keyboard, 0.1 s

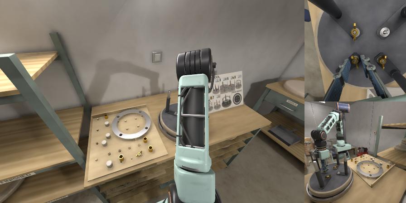R 278 581 587, 5 100 -2, -55 5 83, 34. Base. Camera 681, 0 61 79, 100 0 0

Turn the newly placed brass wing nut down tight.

> x34
